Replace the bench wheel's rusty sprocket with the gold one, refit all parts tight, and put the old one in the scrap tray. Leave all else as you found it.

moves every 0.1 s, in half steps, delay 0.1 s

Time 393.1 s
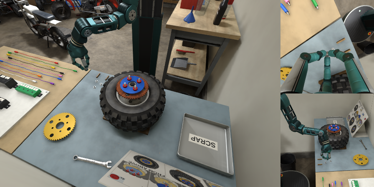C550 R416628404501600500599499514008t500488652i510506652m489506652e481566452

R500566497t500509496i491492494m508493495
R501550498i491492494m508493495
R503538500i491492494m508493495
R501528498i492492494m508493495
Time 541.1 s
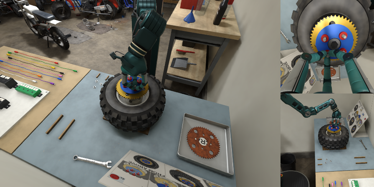C550 R495599343501600500590499543008t500489652i511506652m489506652e507549416

R503498503502606501500t500522486i472484478
R507498501500602500500
R505498497502580501500
R503498497503554500500i473485480m530482475
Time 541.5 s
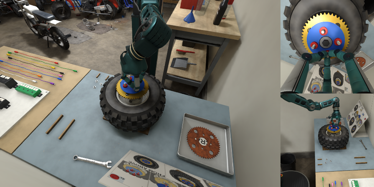C550 R495598343501600499594499465007t500490651i511506651m488507653e508535403

R501498498501532498500
R502498501500518500500
hold
R503498500501504498500
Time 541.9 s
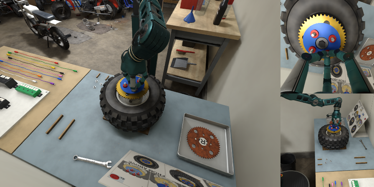C550 R495598343500600500581500441007t500490652i511506651m489506652e507526397

hold
hold
hold
R503500500500496500500t500519489i476487483m526485480
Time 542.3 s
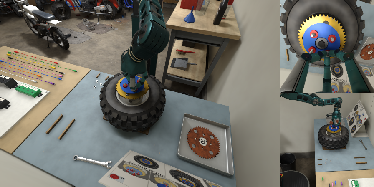C550 R495598343500600500580500440007t500490652i511506651m489506652e507524396

R503500500500490500500t500508496i489494494m512493493
R503500500500480500500t500499500i500500501m499500500
R503500497501466498500t500499500i501500500
R501500498501438498500t500499500i501501500m498501500
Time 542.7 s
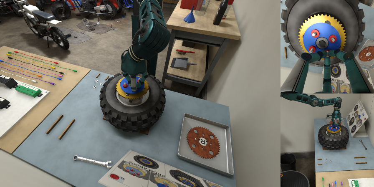C550 R495598343500600500585500447009t500489652i512507652m489507652e507528399

R500500500500412500500t500499499i502501499m498501500
R502500501497398500500t500496499i503502499m496502500
R502500501498394499500t500494499i506503500m495503500
R500502503500394500500t500494500
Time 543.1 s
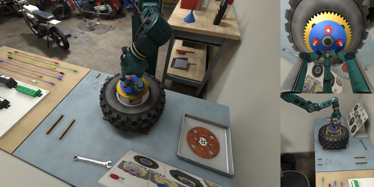C550 R495598343501600500600499504015t500485652i514508652m486508652e508543409

R499502502499394502500t500497501i502501501m498501500
R499502502499394502500
R497500500500396500500
R497500500498420499500
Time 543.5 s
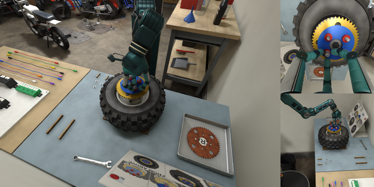C550 R496598343500600501565500576025t500480653i518511652m483510652e505554421

R497500500498448499500
R499500502500470500500
R500500500500484500500
hold
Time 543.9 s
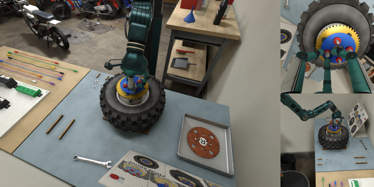C550 R495598343500600500526500597024t500480653i518510652m483510652e502556424

hold
R499492502500504500500
R499480502500508500500
R500466500500514500500
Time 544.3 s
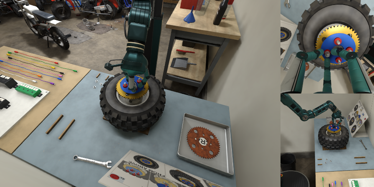C550 R495598343500600500524500597024t500480653i518510652m483510652e502556424

R502462501501518498500
R501468498501514498500
R501480498500508500500
R500488500
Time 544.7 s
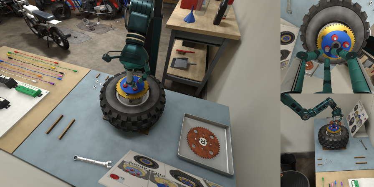C550 R495590343501600500534500594024t500480653i518510652m483510652e502554422

R500494500500502500500
hold
hold
hold
